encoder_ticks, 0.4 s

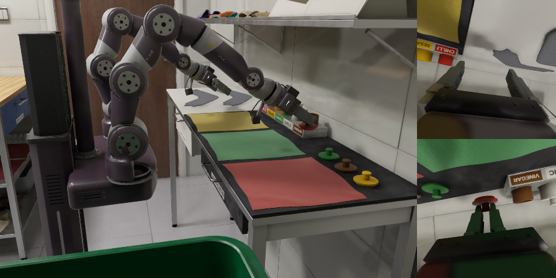R joints 5 4 17 107 1 -4 -2, 580 -237 933, 82 -8 -56, 9 100 -1, 18. L joints 13 -19 31 116 -11 -3 11, 483 282 934, 80 17 -58, -21 98 0, 94. Torso joints 483. Base. Camera 1 -1149 1208, 27 91 -31, 96 -29 0
2108,2098,2242,3262,2064,2004,2028,18,2193,1833,2402,3368,1924,2014,2169,94,483,0,0,2048

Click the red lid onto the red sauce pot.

2000,2094,2225,3242,2057,2046,2034,0,2193,1833,2402,3368,1924,2014,2169,94,483,0,0,2048
